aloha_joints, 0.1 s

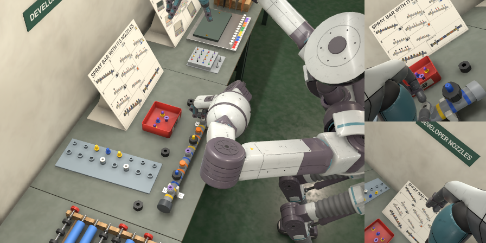R joints 147 47 -62 105 83 -108 54, 681 -195 501, 0 0 -100, 100 0 0, 119, tips 21 -14 152, 30 130 154, 6 130 155. L joints 141 27 -107 132 51 -76 99, 597 -77 80, 6 -2 -100, -96 26 -7, 5, tips 24 -39 133, 27 -73 136, 9 -56 79. Torso joints 269. Base. Camera 605 1161 1398, 4 -68 -73, -99 -10 4
[2.467, 0.474, -1.875, 2.298, 0.882, -1.319, 1.731, 0.04, 0.024, -0.039, 0.133, 0.027, -0.073, 0.136, 0.009, -0.056, 0.079, 2.566, 0.815, -1.085, 1.832, 1.443, -1.882, 0.949, 1.00, 0.021, -0.014, 0.152, 0.030, 0.130, 0.154, 0.006, 0.130, 0.155, 0.269, 0.000, 0.000, 0.000]

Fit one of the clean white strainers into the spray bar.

[2.466, 0.474, -1.876, 2.298, 0.882, -1.319, 1.731, 0.06, 0.024, -0.038, 0.134, 0.027, -0.075, 0.136, 0.009, -0.054, 0.079, 2.566, 0.815, -1.085, 1.832, 1.443, -1.881, 0.949, 1.00, 0.021, -0.014, 0.152, 0.030, 0.130, 0.154, 0.006, 0.130, 0.155, 0.269, 0.000, 0.000, 0.000]
